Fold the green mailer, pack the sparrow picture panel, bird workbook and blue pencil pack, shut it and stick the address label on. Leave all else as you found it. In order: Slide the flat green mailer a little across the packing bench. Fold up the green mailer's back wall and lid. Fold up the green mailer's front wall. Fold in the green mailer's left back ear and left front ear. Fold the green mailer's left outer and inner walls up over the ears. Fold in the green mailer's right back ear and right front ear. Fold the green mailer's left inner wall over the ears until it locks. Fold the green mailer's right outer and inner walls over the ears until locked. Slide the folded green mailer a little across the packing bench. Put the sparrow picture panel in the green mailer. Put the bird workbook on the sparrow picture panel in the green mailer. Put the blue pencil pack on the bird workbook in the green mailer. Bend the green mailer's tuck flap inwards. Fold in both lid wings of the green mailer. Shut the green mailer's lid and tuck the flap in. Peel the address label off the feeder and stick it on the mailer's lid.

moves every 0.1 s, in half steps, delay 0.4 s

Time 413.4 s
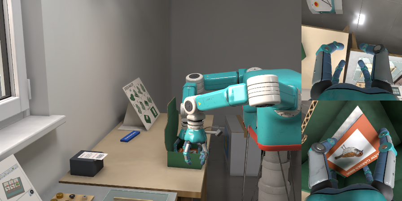C513 R541662678500600500403500524089t500449623i578500620m500551623r419500620e558588746 L541633587500600500567500426053t500533623i533500623m500466623r467500623e587558535

Rt500497501
Rt500496500i501500499m500504500r497500498
Rt500496500i504500498
Rt500495500
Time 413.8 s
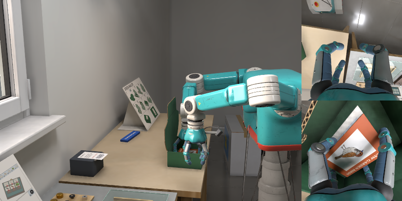C513 R541662679500600500403500525093t500447623i579500620m500554623r420500620e558588746 L541633587500600500567500426053t500533623i533500623m500466623r467500623e587558535

R504498500i502500499
R504494500
R503486499t500498500
R500474500i505500497m500501500r492500495
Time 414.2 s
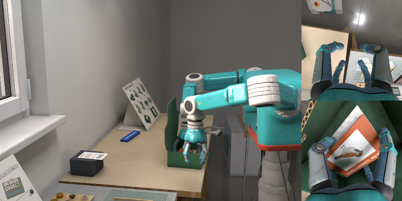C513 R541662679500600500403500525099t500445623i580500620m500557623r420500621e558588746 L541633587500600500567500426053t500533623i533500623m500466623r467500623e587558535

R502452501t500501500i509500494m500502500r488500492
R504432500t500501500i510500493r490500493
R521414496t500500499i509500494r495500496
R539408497t500499500i506500495r493500494e502442505
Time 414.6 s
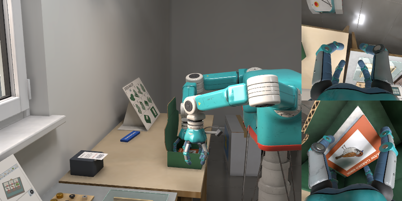C513 R542661678500600500403500525103t500441624i582500619m500558623r420500620e558587746 L541633587500600500567500426053t500533623i533500623m500466623r467500623e587558535

R543426525500508500500i505500496
R541452565500514500500t500499500r493500494
R532468610501516498500r494500495
R523474637501518498500i503500497r497500497
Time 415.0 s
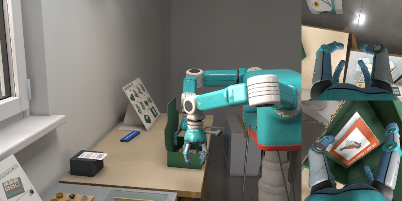C513 R543648678500600500403500525104t500442623i591500612m500559623r410500614e558580747 L541633587500600500567500426053t500533623i533500623m500466623r467500623e587558535

R522476639500518500500r497500497
R523476633500518500500r499500499e578476618
R523474626501518498500i503500497e588470605
R525472622501518498500
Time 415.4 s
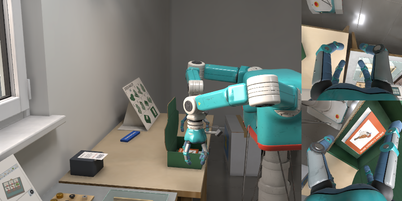C513 R552636691500600500406500533106t500440623i594500610m500559623r406500611e562571762 L541633587500600500567500426053t500533623i533500623m500466623r467500623e587558535

R526472620502518501500
R525474622502518501500
R523474621501518498500
R523474621501518498500
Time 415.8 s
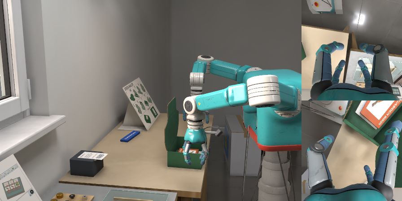C513 R557631721500600499411500546106t500440623i594500610m500559623r404500609e579566789 L541633587500600500567500426053t500533623i533500623m500466623r467500623e587559535

R521474620500518500500
R519476612500518500500
R513484570
R506492522503504499500
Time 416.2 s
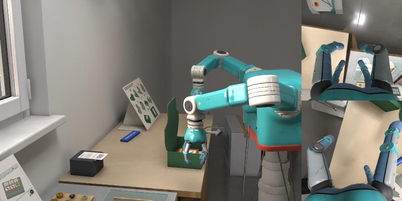C513 R562625748500600500418500558106t500440623i594500610m500559623r404500609e605562806 L541633587500600500567500426053t500533623i533500623m500466623r467500623e587559535

hold
hold
hold
hold
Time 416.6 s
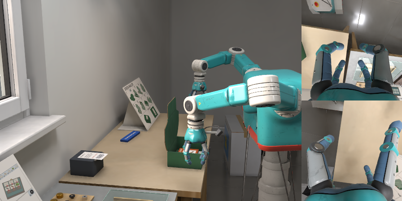C513 R567621770499600499425500567106t500440623i594500610m500559623r404500609e626558811 L541633587500600500567500426053t500533623i533500623m500466623r467500623e587559535

hold
R501500498
hold
hold
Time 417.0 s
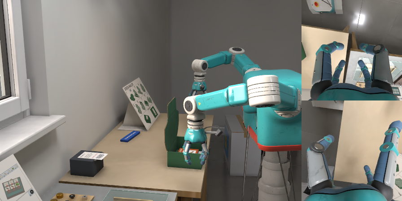C513 R567621770500600500426500567106t500440623i594500610m500559623r404500609e626558811 L541633587500600500567500426053t500533623i533500623m500466623r467500623e587559535

hold
B502500504
B508500515
B516501533
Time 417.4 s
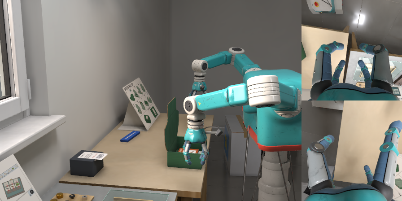C513 R567621770500600500426500567106t500440623i594500610m500559623r404500609e626558811 L541633587500600500567500426053t500533623i533500623m500466623r467500623e587559535

R497498498 L499500497 B523501549
R495498497 B529502560
B533504566
B534505564
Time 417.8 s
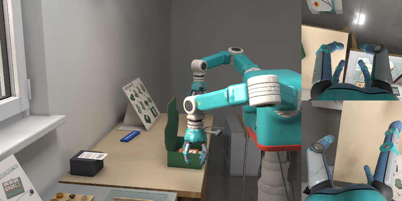C513 R564621769500600500425499566106t500440623i594500610m500559623r404500609e622558811 L541633586500600500568500427053t500533623i533500623m500466623r467500623e587559534

L501498498 B532507555
B528508539
L501496503 B523510521
R503498502 L499498502 B515512505
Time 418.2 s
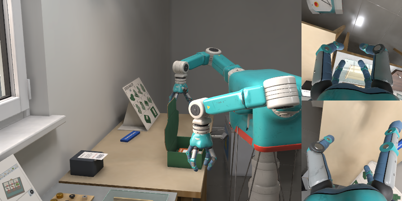C513 R534621754500600500414500551106t500440623i594500610m500559623r404500609e584558805 L545633569500600500581500441053t500533623i533500623m500466623r467500623e600559527

L499498502 B507513491
R508496507
hold
L501498498
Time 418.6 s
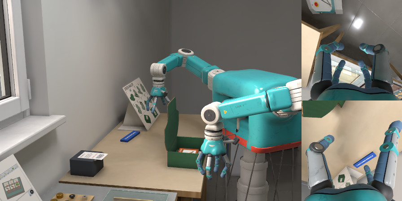C513 R507621733500600500406500534106t500440623i594500610m500559623r404500609e546558793 L552633553500600500590500457053t500533623i533500623m500466623r467500623e615559523

hold
hold
hold
hold
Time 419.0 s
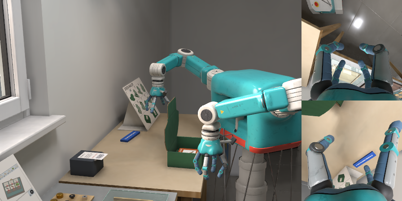C513 R507621734500600500407500536106t500440623i594500610m500559623r404500609e548558794 L549633554500600500590500456053t500533623i533500623m500466623r467500623e611559522

hold
R464518530t500508500i502500498m500492500 B500500500
R428540562t500512500m500488500
R415548576m500488500
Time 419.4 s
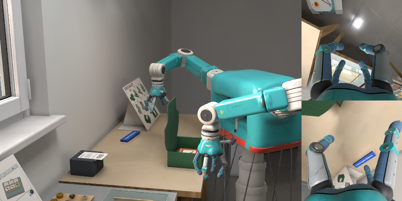C513 R507621734500600500407500536106t500440623i594500610m500559623r404500609e547558793 L549633554500600500590500456053t500533623i533500623m500466623r467500623e611559522

R410548573t500507500m500488500 L500498500
R412548570500500500500t500504500m500489500
R415548573t500504500m500495500
R415546573499500502500t500505500m500496500
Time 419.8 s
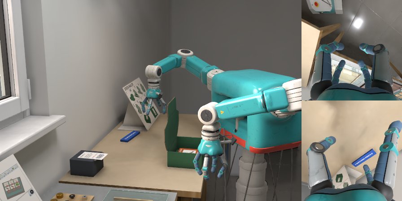C513 R500626741500600500407500536094t500447623i594500611m500554623r404500609e548560794 L550633554500600500589500455053t500533623i533500623m500466623r467500623e611559523

R420544567t500503500m500499500
R451526541i502500498m500490499r501500501
R486506513t500503500i503500498m500498500r500500499
R500496500t500506499i502500498m500493499r501500500
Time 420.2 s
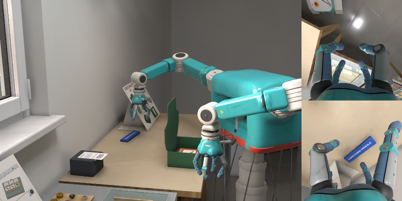C513 R480637758501600500407501536074t500454623i594500611m500542623r404500609e541565792 L549633554500600500589500455053t500533623i533500623m500466623r467500623e611559522

Rt500503500i503500497m500503500r499500499
R501506498t500502500m500502500
R498544499i501500499r499500500e486514492
R497582498500498500500e480526486
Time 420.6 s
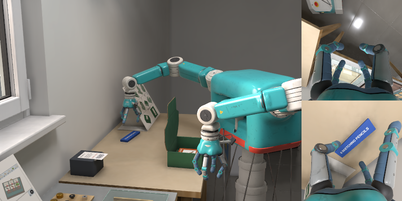C513 R469643768500600500407501536065t500458623i594500611m500536623r405500609e535570789 L549633554500600500589500455053t500533623i533500623m500466623r467500623e611559522

R497590498
R500578500
R502554501
R503532502
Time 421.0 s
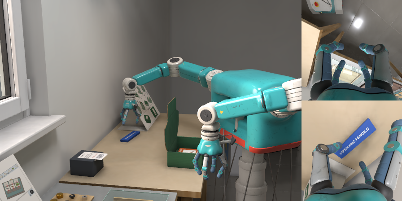C513 R469648767500600500407500536063t500461623i596500608m500538623r403500608e534571788 L549633554500600500589500455053t500533623i533500623m500466623r467500623e611559522

R503512502
hold
hold
R502500501t500504500m500497501
